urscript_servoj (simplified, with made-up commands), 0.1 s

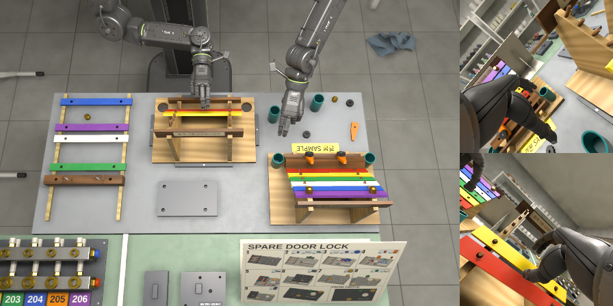R joints 21 -3 -77 88 -60 -80 83, 450 129 141, 70 -1 -71, 71 -1 70, 40, tips 13 12 104, 20 65 106, 6 65 105, -9 34 52, -18 33 47. L joints 89 76 -120 104 46 -23 46, 513 372 152, 10 0 -100, -98 20 -10, 81, tips 13 11 103, 20 -89 104, 6 -90 105, -8 -33 56, -18 -33 50. Torso joints 822. Base. Camera 1010 196 1246, -34 1 -94, 1 100 0
right: servoj([0.3712, -0.0479, -1.3484, 1.5357, -1.0546, -1.3961, 1.4514])
right: rq_move(128)
right: set_thumb([0.013, 0.012, 0.104])
right: set_index([0.020, 0.065, 0.106])
right: set_middle([0.006, 0.065, 0.105])
right: set_ring([-0.009, 0.034, 0.052])
right: set_little([-0.018, 0.033, 0.047])
left: servoj([1.5609, 1.3258, -2.0942, 1.8114, 0.8104, -0.4094, 0.8080])
left: rq_move(0)
left: set_thumb([0.013, 0.011, 0.103])
left: set_index([0.020, -0.089, 0.104])
left: set_middle([0.006, -0.090, 0.105])
left: set_ring([-0.008, -0.033, 0.056])
left: set_little([-0.018, -0.033, 0.050])
set_torso([0.822])
set_base([0.000, 0.000, 0.0000])

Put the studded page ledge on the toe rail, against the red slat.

right: servoj([0.2883, 0.0668, -1.2543, 1.7643, -1.0724, -1.3597, 1.3179])
right: rq_move(129)
right: set_thumb([0.013, 0.013, 0.104])
right: set_index([0.019, 0.065, 0.106])
right: set_middle([0.005, 0.066, 0.105])
right: set_ring([-0.009, 0.034, 0.054])
left: servoj([1.5639, 1.3267, -2.0943, 1.8136, 0.8131, -0.4124, 0.8057])
left: set_thumb([0.013, 0.010, 0.103])
set_base([0.000, 0.000, -0.0001])
